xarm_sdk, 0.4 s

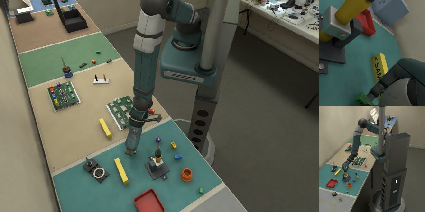R 172 502 29, 19 1 -98, -2 100 0, 0, tips 15 37 124, 16 58 125, 7 44 69. Base. Camera -64 917 849, 18 -64 -75, -96 -28 1
arm.set_servo_cartesian([171.9, 502.4, 28.8, 179.9, 11.1, -178.7])
arm.set_gripper_position(0)
arm.move_thumb(15.2, 36.8, 123.9)
arm.move_index(15.9, 58.1, 125.0)
arm.move_middle(6.7, 43.5, 69.5)
base.move(0.0, 0.0, 0.0)

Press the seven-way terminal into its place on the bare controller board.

arm.set_servo_cartesian([228.1, 471.5, 82.3, 179.8, 11.0, -186.0])
arm.move_thumb(19.2, 67.6, 109.1)
arm.move_index(21.8, 28.3, 110.0)
arm.move_middle(6.7, 43.6, 64.7)
